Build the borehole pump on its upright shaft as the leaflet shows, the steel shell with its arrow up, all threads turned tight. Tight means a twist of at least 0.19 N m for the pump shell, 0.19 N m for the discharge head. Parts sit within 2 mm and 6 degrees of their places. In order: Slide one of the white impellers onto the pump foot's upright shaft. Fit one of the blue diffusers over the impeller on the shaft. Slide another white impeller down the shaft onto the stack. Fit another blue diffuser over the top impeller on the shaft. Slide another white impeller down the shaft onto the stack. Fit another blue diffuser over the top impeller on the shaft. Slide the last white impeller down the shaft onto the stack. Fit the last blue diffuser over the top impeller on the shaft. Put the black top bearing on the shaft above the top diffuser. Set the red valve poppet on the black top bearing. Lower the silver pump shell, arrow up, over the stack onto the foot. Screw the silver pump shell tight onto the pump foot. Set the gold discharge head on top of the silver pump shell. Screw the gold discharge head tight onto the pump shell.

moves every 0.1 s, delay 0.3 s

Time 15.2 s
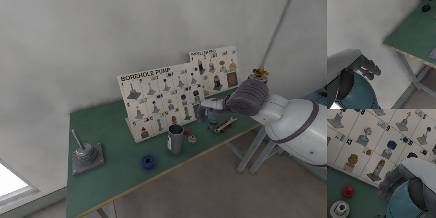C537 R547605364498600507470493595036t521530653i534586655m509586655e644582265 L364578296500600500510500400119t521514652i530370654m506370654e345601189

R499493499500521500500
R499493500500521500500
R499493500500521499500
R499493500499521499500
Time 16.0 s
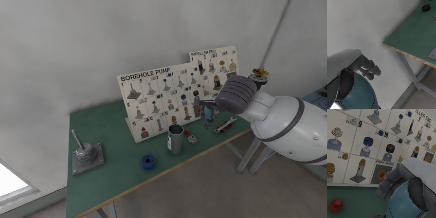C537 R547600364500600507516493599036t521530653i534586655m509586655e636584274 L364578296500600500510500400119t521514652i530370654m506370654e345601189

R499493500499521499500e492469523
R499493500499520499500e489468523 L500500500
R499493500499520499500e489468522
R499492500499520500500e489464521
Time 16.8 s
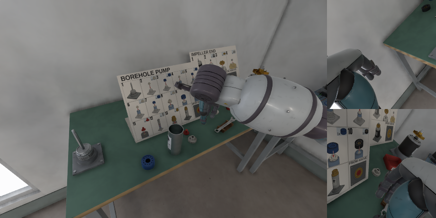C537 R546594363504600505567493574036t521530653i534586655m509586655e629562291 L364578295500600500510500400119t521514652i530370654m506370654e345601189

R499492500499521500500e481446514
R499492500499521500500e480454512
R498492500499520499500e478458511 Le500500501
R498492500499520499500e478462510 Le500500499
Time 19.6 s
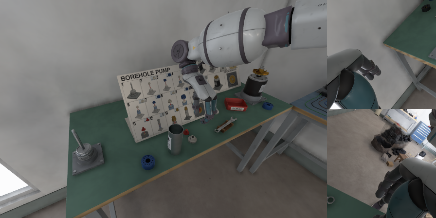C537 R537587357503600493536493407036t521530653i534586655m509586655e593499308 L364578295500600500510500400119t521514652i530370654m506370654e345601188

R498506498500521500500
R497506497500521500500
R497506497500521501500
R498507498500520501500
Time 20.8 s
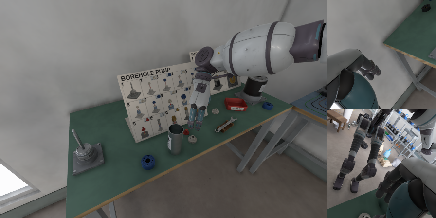C537 R534595354497600493452493413036t521530653i534586655m509586655e609505303 L364578295500600500510500400119t521514652i530370654m506370654e345601188

R498506498500521500500
R499506498501521501500
R500507499501520501500
R500507499500521501500
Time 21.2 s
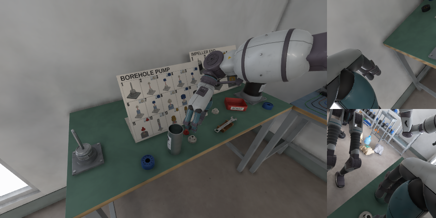C537 R533597354495600494429493430036t521530653i534586655m509586655e618508298 L363578295500600500510500400119t521514652i530370654m506370654e345601188

R500508499500521500500e521508485
R500507499500521500500e521507484
R500507499501520501500
R500507499501520501500
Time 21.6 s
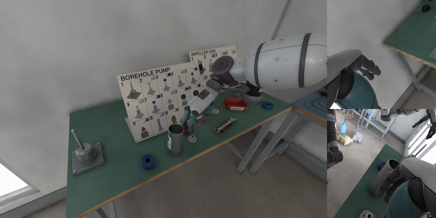C537 R533600354494600496412493454036t521530653i534586655m509586655e625508293 L364578295500600500510500400119t521514652i530370654m506370654e345601189

R500508499500520500500e517505485
R500510499500517500500e515509488
R500513499501513500500
R500510500501507500500
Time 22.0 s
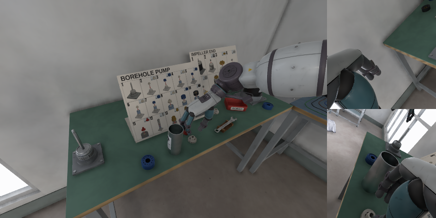C537 R532604354493600498402493481036t521530653i534586655m509586655e632510287 L364578295500600500510500400119t521514652i530370654m506370654e345601188

hold
hold
hold
hold
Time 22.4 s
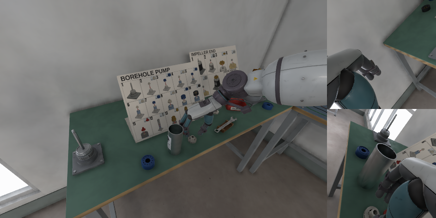C537 R532608353493600499400493500036t521530653i534586655m509586655e635512284 L363578295500600500510500400119t521514652i530370654m506370654e345601189

R501507500
R502514501t500502500i500497500m500498500
R502519501t500506500i500493500m500494500
R501516501t500509500i500490499m500491499
R500510500501500500500t500511500m500489499
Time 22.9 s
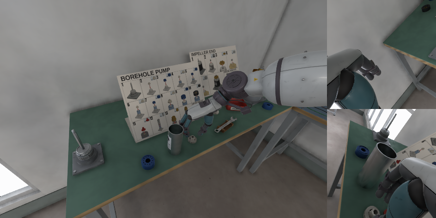C537 R533609354493600500400493500036t521530653i534586655m509586655e636512284 L364578295500600500510500400119t521514652i530370654m506370654e345601189

R500504499t500509500i500494500m500495500
Rt500503500i500496500m500496500
Rt500504500i500501500m500501500
Rt501507497i499497498m500496498
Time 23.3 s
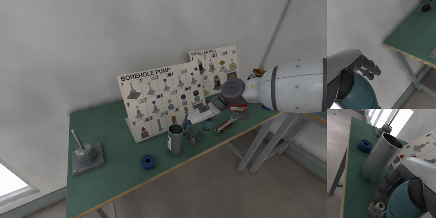C537 R533615354493600500400493500018t522538653i534577654m509577654e635516285 L364578295500600500510500400119t521514652i530370654m506370654e345601188

Rt502516494i498493497m499492496
Rt502521491i498489496m499489495
Rt502521492i498489496m499490496
R500498500t502521492i498488496
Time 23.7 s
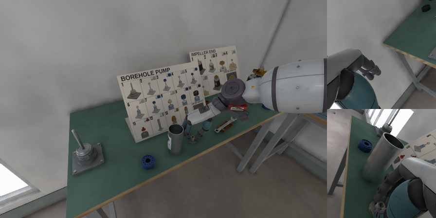C537 R533615354493600500400493500011t522544653i534575654m509575654e636515285 L364578295500600500510500400119t521514652i530370654m506370654e345601189

R500486501t503522492
R500470501m500492497
R500455500
R499447499e506485488
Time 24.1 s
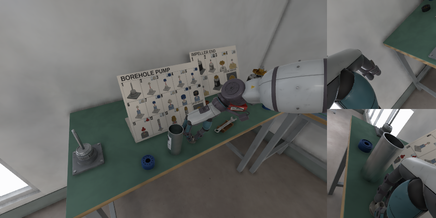C537 R533615354493600500400493500007t521545652i533574653m508571653e636515285 L364578295500600500510500400119t521514652i530370654m506370654e345601189

R494445499500498500500t502520493i499489497e504488491
R488447498499496500500t502519493i499490497m500493497e497484497
R477451496499494500500t501518493
R467456494499494500500t501516494i498492497m500494497
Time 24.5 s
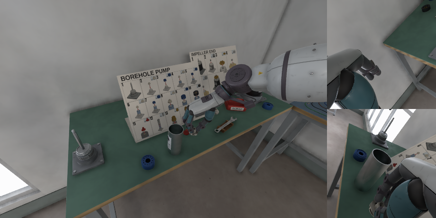C537 R533599354493600501400493500007t522545652i533574654m508571653e637509281 L364578295500600500510500400119t521514652i530370654m506370654e345601189

R459464492500494500500t501515495m500495498
R455470491500495500500i498493498
R451475490500495501500t501514495
R449478489500495501500i499493498
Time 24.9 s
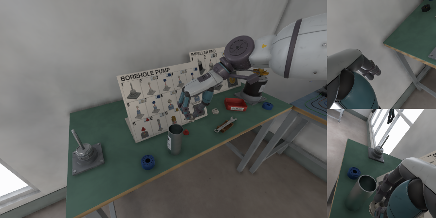C537 R525579352493600500401493493007t521545652i534573654m509571653e634502282 L364578295500600500510500400119t521514652i530370654m506370654e345601189

R448482489500494500500m500495498e466484520
R447485489500494500500e463484520
R446487489500495500500t501513496
R446489489500495501500
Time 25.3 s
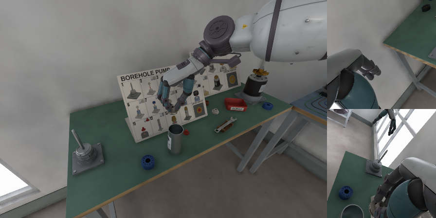C537 R505568348493600499401493486007t521545652i533573654m509571653e623495289 L364578295500600500510500400119t521514652i530370654m506370654e345601189

R446490488500495501500
R446493488500495501500
R445494489500495500500t501512496m499496498
R445496489500494501500i499494498
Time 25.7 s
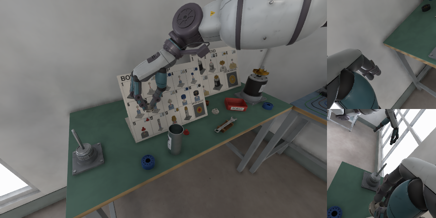C537 R484562343493600499403493478007t521545652i534573654m509572653e608489297 L364578295500600500510500400119t521514652i530370654m506370654e345601189

R445498489500494501500
R445501489500495501500
R445503488501495501500t501513496i498492498m500495499
R446506489501495501500
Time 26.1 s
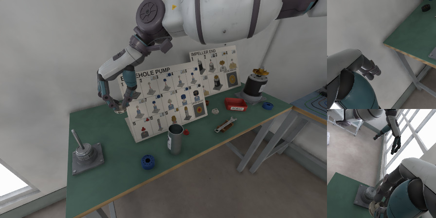C537 R462560339493600498405493471007t521545652i534573654m508571653e590487305 L364578295500600500510500400119t521514652i530370654m506370654e345601189

R448512489500495500500
R454519490500495500500
R469525493t502512497i499494498m500496498
R485524497501498501500t501510497m500497498
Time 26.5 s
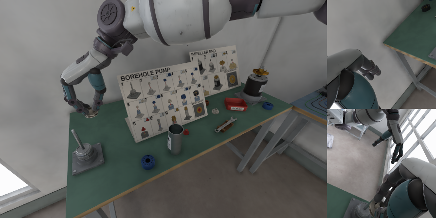C537 R439561334493600498407493464007t521545652i534573654m508571654e570488311 L364578295500600500510500400119t521514652i530370654m506370654e345601189

R496515500t501509497i499495498
R500506500t501508497m500498499
Rt501507498
Rt501509497
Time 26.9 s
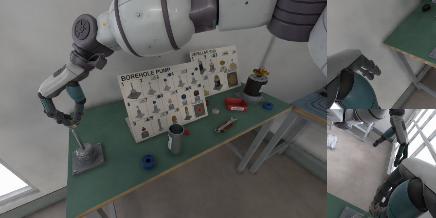C537 R425570331494600497409493458007t521545653i534573654m508571654e557494315 L364578295500600500510500400119t521514652i530370654m506370654e345601188

Rt501512497i499494498m500496499
R500500500t501512496
R499502500i499493498m500496498
R498503499499501500500
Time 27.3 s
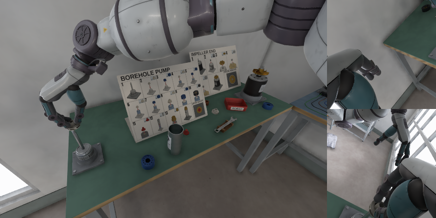C537 R425571331493600498409493459007t521544653i534573654m508571654e557494315 L364578295500600500510500400119t521514652i530370654m506370654e345601189

R497504499t501510497i499494498
R497504499
R497504499500501499500
R497504499
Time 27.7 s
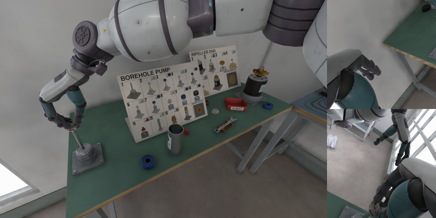C537 R425572331493600497409492459007t521545652i534573654m508571654e556495315 L364578295500600500510500400119t521514652i530370654m506370654e345601189

R498504499
R499505499
R500505500
R500505500
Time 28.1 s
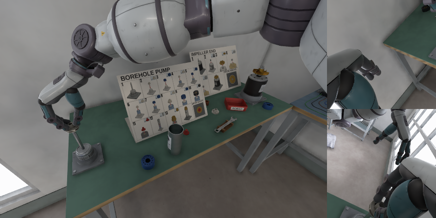C537 R423573330494600497408493460007t521544653i534573654m508571654e555495315 L364578295500600500510500400119t521514652i530370654m506370654e345601189

R500506500
R500506500
R500506500
R501505500
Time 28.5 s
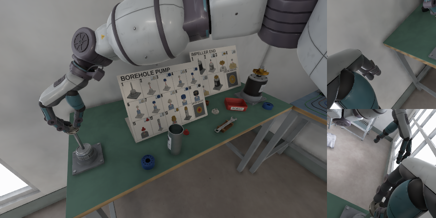C537 R423575330494600497408493460007t521544653i534573654m508571654e554495315 L364578295500600500510500400119t521514652i530370654m506370654e345601188

R501505500
R500505500
R500505500
R500504500
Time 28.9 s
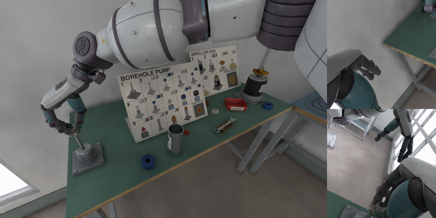C537 R423577330494600497408493460007t521544653i534573654m508571654e554496316 L364578295500600500510500400119t521514652i530370654m506370654e345601189

R500502500
hold
hold
hold
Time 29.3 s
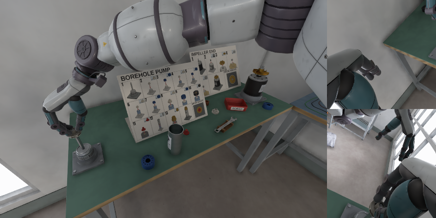C537 R424579330494600497408493460007t521545652i534573654m508571654e554497316 L364578295500600500510500400119t521514652i530370654m506370654e345601188

R500509500
R500519500
R500527500
R500527500
R500527500
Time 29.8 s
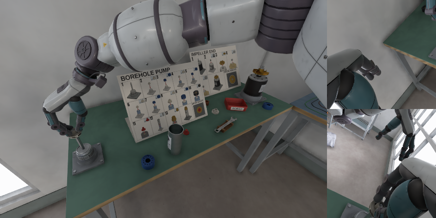C537 R423580330494600497408493460007t521545652i534573654m508571654e554498317 L364578295500600500510500400119t521514652i530370654m506370654e345601189

R500526500
R500524499t502511497i498493498m500497499
R500520500t502508498i499495498m500498499
R500512500t501503500i500498500m500499500
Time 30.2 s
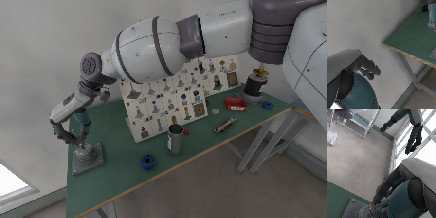C537 R423591330494600497409493460007t521545653i534573654m508571654e553503318 L364578295500600500510500400119t521514652i530370654m506370654e345601188

R500504500500501500500t499500500i501500500m500501500
Rt500499500i500501500
Rm500501500
Rt500499500i499501500m500501500
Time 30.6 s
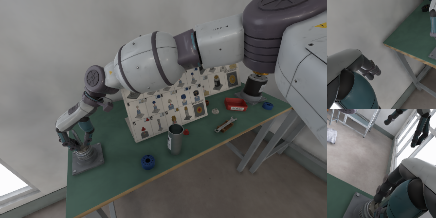C537 R423599330494600497408493460008t521544653i534573655m508572654e552508319 L364578295500600500510500400119t521514652i530370654m506370654e345601188

Rt500497500i500503500m500503500
Rt500492500i500508500m500509500
Rt500486500i500512500m500514500
Rt500490500i499508500m500510500
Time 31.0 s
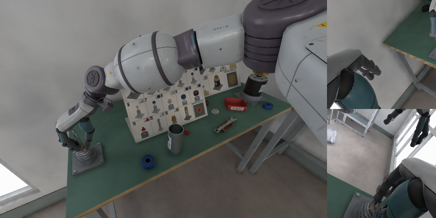C537 R423599330494600497408493461011t521543653i534575654m508573654e552507319 L364578295500600500510500400119t521514652i530370654m506370654e345601188

Rm500504500
R500497500t501500500
R500485500t500497500i500503500m501503500
R501470500500499500500t500494500i500507500m501507500
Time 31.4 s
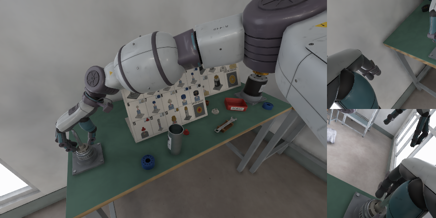C537 R423599330494600497408493461035t521531653i534585654m509586654e552508320 L364578295500600500510500400119t521514652i530370654m506370654e345601189

R501455500500495500500t500490500i500510500m500510500
R501446500500490500500t500489500i500511500m500511500
R503443502500485500500t500488500i500511500m500511500
R509445505500482500500t500490500i500509500m500509500
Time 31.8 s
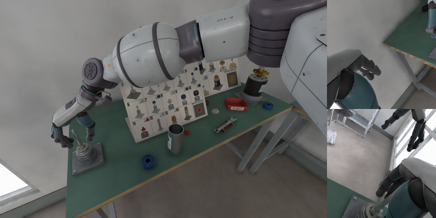C537 R424589330494600497409493459046t521525653i533592654m509592654e553503318 L364578295500600500510500400119t521514652i530370654m506370654e345601189

R523454510500480500500
R537464514500479499500
R548475518499479499500
R553482520499480499500e517505501
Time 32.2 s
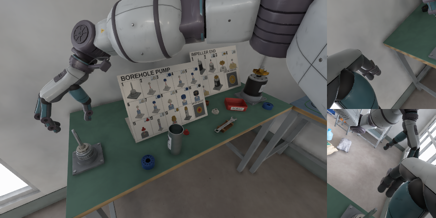C537 R426569331494600496419493442069t521514653i533603654m509603654e554500317 L364578295500600500510500400119t521514652i530370654m506370654e345601189

R555489521500480499500e518504500
R555492521500479499500e515504500
R555496520500479498500
R555498521500479498500
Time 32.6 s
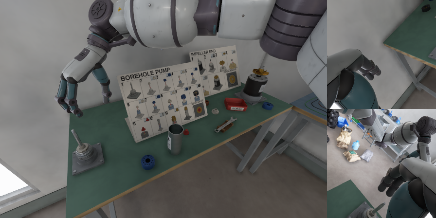C537 R445559338495600495439493421072t521512653i533604654m509604654e560501317 L364578295500600500510500400119t521514652i530370654m506370654e345601188

R555500521500479498500
R556500521500479499500
R556501521500479498500
R556502521500480498500e512501498
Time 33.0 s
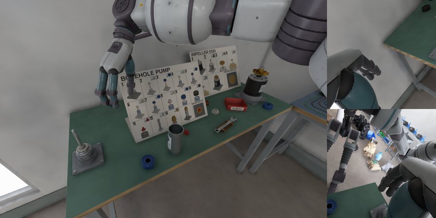C537 R467557346497600495464494407072t521512653i533604654m509604654e568503317 L364578295500600500510500400119t521514652i530370654m506370654e345601188

R555504521501480498500
R555504521501479499500e512492495
R555506520501479499500e510482492
R555505520501479498500e504467488
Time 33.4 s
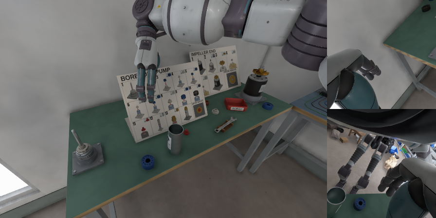C537 R493557355498600495494495400072t521512653i533604654m509604654e576506316 L364578295500600500510500400119t521514652i530370654m506370654e345601188

R556505520501479498500e500461486
R556505520501479499500e499461485
R556506520501480499500e501470487
R556507520501480499500e506480489
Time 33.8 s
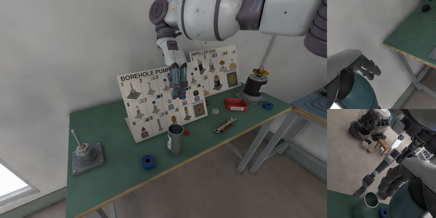C537 R512559363500600495520495402072t521512653i533604654m509604654e579500313 L364578295500600500510500400119t521514652i530370654m506370654e345601188

R556508520501479499500e512490492
R556508521501479499500e518496492
R556509521501479499500e522500492
R556509520502479499500e524502493
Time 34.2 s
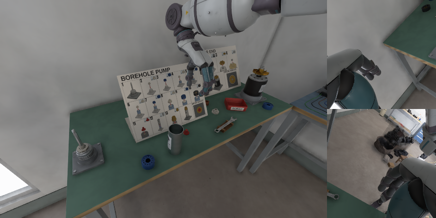C537 R534561370501600496546496412072t521512653i533604654m509604654e580488308 L364578295500600500510500400119t521514652i530370654m506370654e345601189

R556510520502479499500e525502492
R556510520502480499500e525502491
R556511520501480500500e526503490
R555512520501479500500e526503489
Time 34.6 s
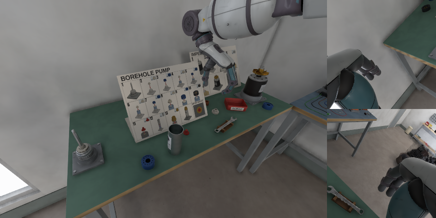C537 R556565379502600497570496429072t521512653i533604654m509604654e589488306 L364578295500600500510500400119t521514652i530370654m506370654e345601188

R555512520502479499500
R555512520502479499500e531509488
R556513520502479500500
R556514520502479500500e534515487
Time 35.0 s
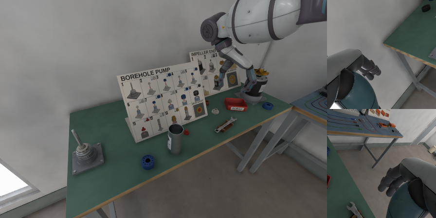C537 R578569387502600497587497451072t521512653i533604654m509604654e599490302 L364578295500600500510500400119t521514652i530370654m506370654e345601188

R555515520502479500500e538523485
R555516519501479500500e536526487
R555518519501480500500e535529486
R555518519502480500500e533527485
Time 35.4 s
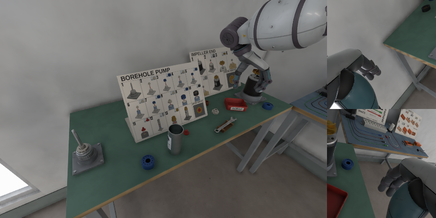C537 R600574395502600498597498478072t521512653i533604654m509604654e611494297 L364578295500600500510500400119t521514652i530370654m506370654e345601188

R554520519502479500500
R554520519502479500500
R553523519502479500500
R551525519502479500500
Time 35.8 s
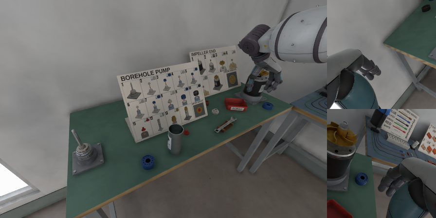C537 R622580402502600499600499506072t521512653i533604654m509604654e624505292 L364578295500600500510500400119t521514652i530370654m506370654e345601188

R550530518502479500500
R547534517502480500500
R540540514502480500500
R530543511502481500500
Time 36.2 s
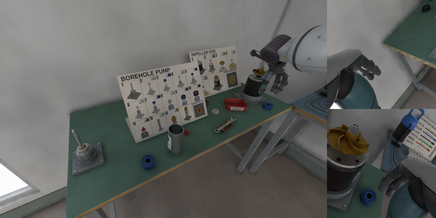C537 R642589410501600499594499534072t521512653i533604654m509604654e632513288 L364578295500600500510500400119t521514652i530370654m506370654e345601188

R518537505502487500500
R507527502502493500500e504510496
R501513500
R500505500
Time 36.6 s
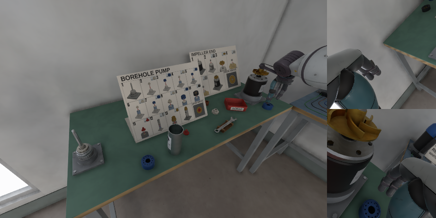C537 R657605415501600499582500558072t521512653i533604654m509604654e636524286 L364578295500600500510500400119t521514652i530370654m506370654e345601188

hold
hold
hold
hold
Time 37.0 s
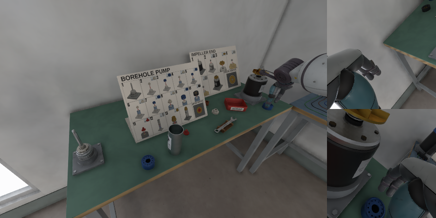C537 R658610416501600501580499561072t521512653i533604654m509604654e637526286 L364578296500600500510500400119t521514652i530370654m506370654e345601188

R498505502
R497510503t500504500i500498500m500499500
R497514503t500507500i500495500m500495500
R499513502t500510500i500491500m500492500
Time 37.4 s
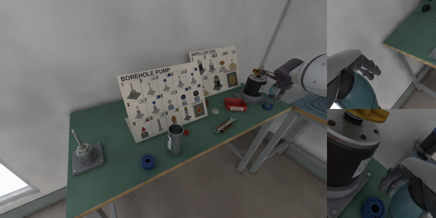C537 R658610416501600501580499560072t521512653i533604654m509604654e637526286 L364578295500600500510500400119t521514652i530370654m506370654e345601188

Rt500511500i500490500m500489500
R500503500t500510500i500489500m500489500
Rt501500500i500499500m500500501
Rt501508498i500496499m500497499
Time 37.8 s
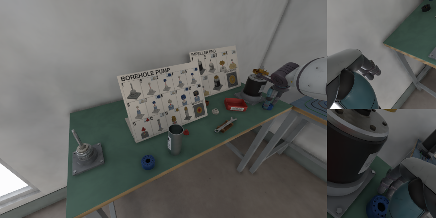C537 R657615417501600501580499560058t521520653i533597655m509598654e636529287 L364578295500600500510500400119t521514652i530370654m506370654e345601188

Rt502519496i499492498m500493498
Rt502526494i499486497m499487496
hold
R499493499501499500500t502524495i499485498m500488497
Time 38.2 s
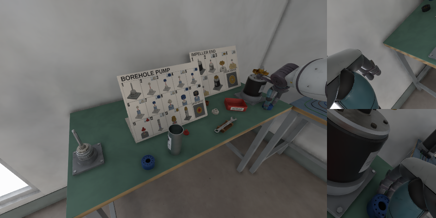C537 R657615417501600501580499560046t522526653i534592654m509593654e636529287 L364578296500600500510500400119t521514652i530370654m506370654e345601188

R496482498501498500500
R487472492500495500500
R473470483499492500500t502525494i498487497
R461472476500489500500
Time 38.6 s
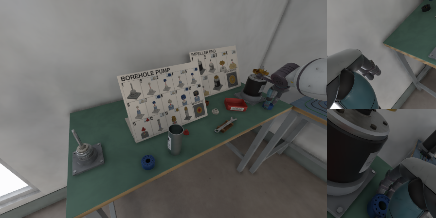C537 R657614416501600501579498561044t522527653i534591654m509591654e636529287 L364578295500600500510500400119t521514652i530370654m506370654e345601188

R454476473500487500500t502523494m499490497
R451480473500487500500e516482474
R449482473499487501500
R448484473499487501500
